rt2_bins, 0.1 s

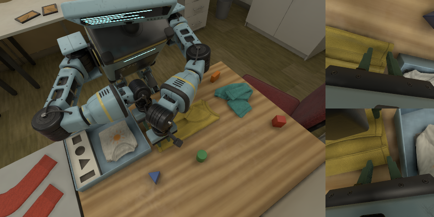R 460 -109 794, 21 0 -98, -2 -100 0, 35. L 559 -103 797, 0 1 -100, 0 -100 -1, 35. Base. Camera 813 -212 1456, -51 24 -83, 52 85 -6

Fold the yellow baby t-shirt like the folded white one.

0 128 128 124 128 128 128 174 128 127 123 128 128 128 174 128 128 128
